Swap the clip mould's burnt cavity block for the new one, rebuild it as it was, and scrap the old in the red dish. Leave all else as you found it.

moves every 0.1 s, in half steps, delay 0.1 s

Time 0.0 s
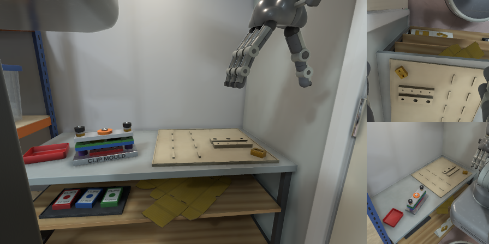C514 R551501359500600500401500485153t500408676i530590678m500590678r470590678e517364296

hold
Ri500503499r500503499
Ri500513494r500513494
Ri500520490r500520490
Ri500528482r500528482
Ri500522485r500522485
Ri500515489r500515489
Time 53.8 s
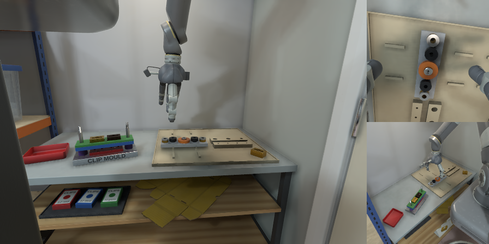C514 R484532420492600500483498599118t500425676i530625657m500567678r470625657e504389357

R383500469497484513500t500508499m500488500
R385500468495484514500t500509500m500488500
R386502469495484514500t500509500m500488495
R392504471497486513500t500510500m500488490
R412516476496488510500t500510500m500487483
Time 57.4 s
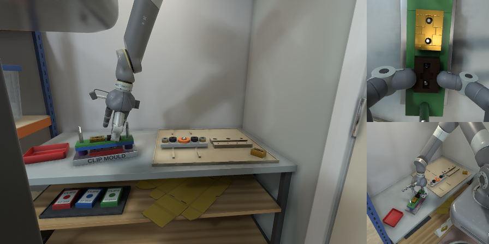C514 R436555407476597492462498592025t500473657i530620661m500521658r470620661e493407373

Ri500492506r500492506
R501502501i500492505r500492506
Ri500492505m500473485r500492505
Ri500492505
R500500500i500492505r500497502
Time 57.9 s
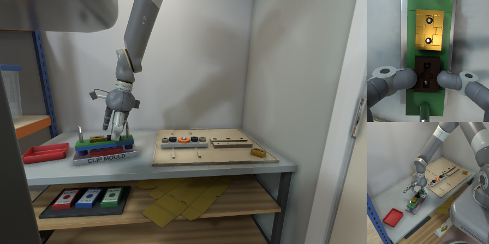C514 R436555407476597492462498592024t500474657i530608669m500522659r470609669e493407373

R501496499501500501500i500492504r500496502
R501496499509500505500
R501496499516500506500
R501496499512500505500i500496502r500497502
Rr500496502
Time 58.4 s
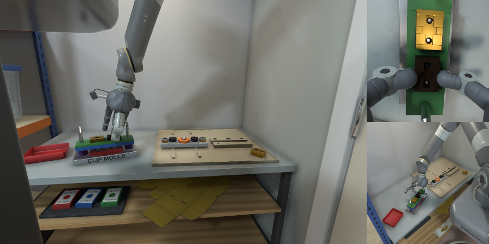C514 R437554407473596498462491592024t500474658i530598675m500521660r470602673e494405371

R499498501491498498500
R500498503483498493500r500499500
R499498504480500490500t500518490r500499500
R497498503481502491500
R499496501488500495500r500497501
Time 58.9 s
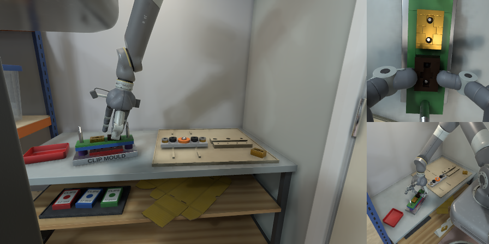C514 R437554407477597489461501592024t500474658i530595676m500521660r470598675e493407373

hold
R500498497507500504500
R500498497517500507500
R501496496522500509500
R503494497519500509500
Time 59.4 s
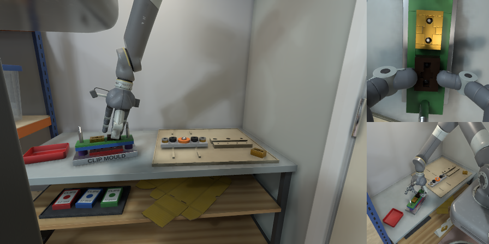C514 R436554407476597490461500592024t500474658i530595677m500521660r470596676e493406373

R501496499512500505500
hold
R499498501491500498500
R499496504483500493500
R499498504478500491500
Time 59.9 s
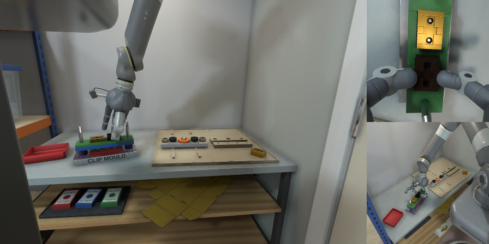C514 R436553407473596497461492592024t500474658i530595677m500521660r470595676e495404371

R497498503480500493500
R499498501488500495500
R500496500
R500496497509500502500
R501498496517500507500
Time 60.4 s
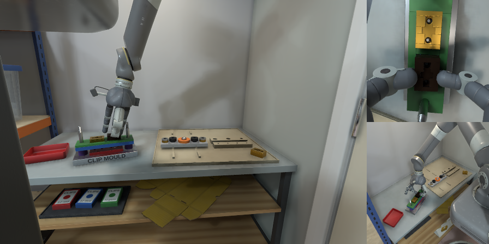C514 R436552408478596483461507592024t500474658i530595677m500521660r470595676e491408374

R504496496522500509500
R503496497520500507500
R500496497512500505500
hold
R500498503491500498500
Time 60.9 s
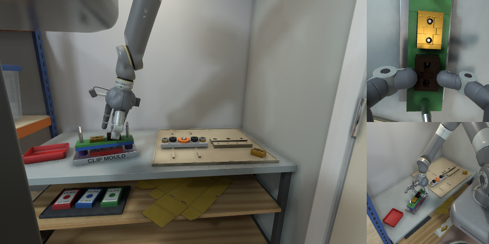C514 R436552407473596499461490592024t500474658i530595677m500521660r470595676e494403370

R500496503484500494500
R499490501488500495500
R497482500e504494496
R500478500
R503478500
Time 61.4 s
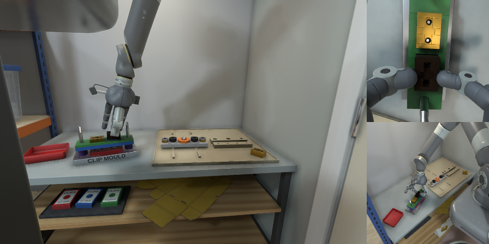C514 R436550407475597492461498592024t500474658i530595677m500521660r470595676e494404371

R500486500
hold
hold
hold
R500484500
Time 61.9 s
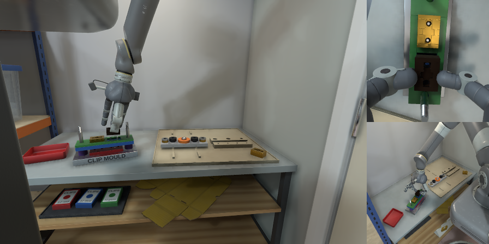C514 R436547407475597492461498592024t500474658i530595677m500521660r470595676e495402370

R500466500
R497446500
R490434499499502499500
R469444499499508499500
R440464498500516500500
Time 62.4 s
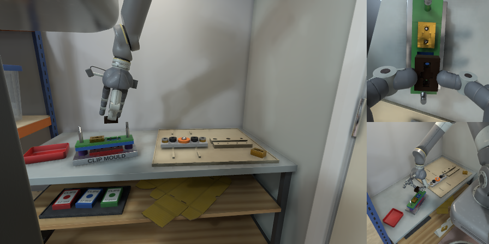C514 R435535407476597492463498593024t500474658i530595677m500521660r470595676e494394366

R411484498501526499500
R392496495501536496500
R386498496501540496500e385476516
R391498497501538496500e383480509
R396502497501538496500e377486503
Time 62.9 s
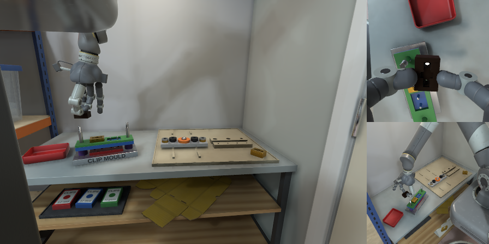C514 R408532407477597500492498600024t500474658i530595677m500521660r470595676e472386368

R399508496501538496500e381494499
R399518496501536496500e379506495
R405536496501536496500e375522494
R416550498501536496500e379536495
R445562499501532496500
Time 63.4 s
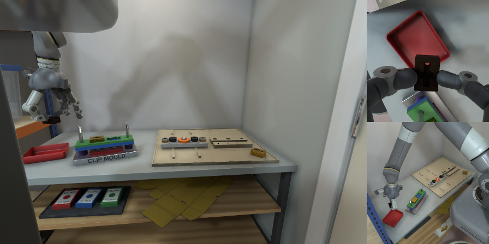C514 R380539406483598507528498596024t500474658i530595677m500521660r470595676e438387368

R472564499501524499500
R491550498500512500500
R500532500
R504514501
R503504500
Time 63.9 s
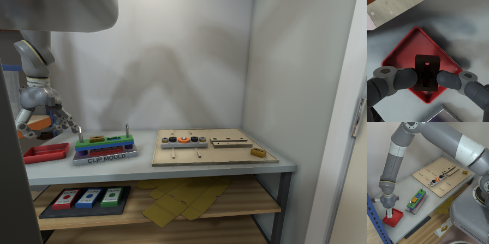C514 R374552406486599509541498591024t500474658i530595677m500521660r470595676e422397369

hold
hold
R504512498501500499500
R507526495
R505542494501500499500
R504550498501500499500
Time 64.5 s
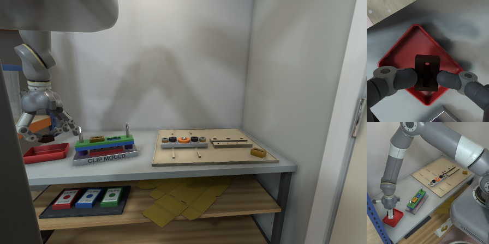C514 R375555405486599509541497591024t500474658i530595677m500521660r470595676e420400370

R503544500
R501530501
R501520499
R501514499
R500506500
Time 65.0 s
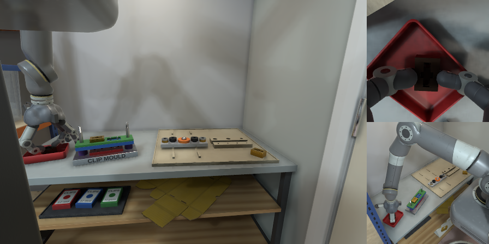C514 R376566405487599510541497591024t500474658i530595677m500521660r470595676e416408372

hold
hold
R500502500t500513493m500479488r500499500
Rt500505498m500492497
R500502500t500499500m500501500r500501500
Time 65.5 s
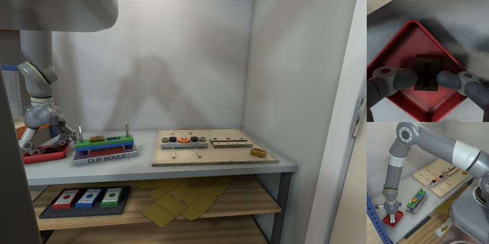C514 R375567405487599510541496591024t500474658i530595677m500521660r470595676e415409372

Rt500498500m500502500r500501500
Rt500496500m500504500
Rt500495500m500505500
Rt500495500i500515492m500506500r500514492
Rt500498500i500520488m500506500r500517491
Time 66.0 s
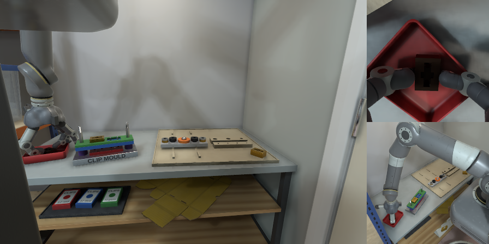C514 R375567405487599510541496591031t500471658i530595676m500525660r470596676e415409372

Ri500521487r500517490
Ri500516489r500516489
R500498500i500511491r500511491
R500484500i500507494r500509492
R501466499m500499500r500504496
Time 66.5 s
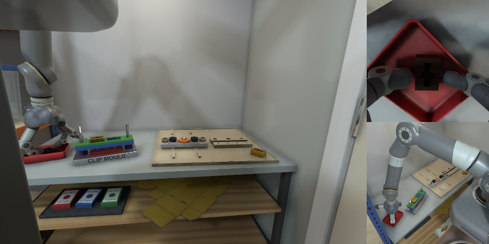C514 R375567405487599510541496591038t500469658i530621660m500530660r470620661e415409372

R501442499500496500500r500503497
R501422501499492499500i500501499m500498500r500503497
R507400501499478499500
R517386499499464499500r500503497e590424492
R538386502500458500500r500503497
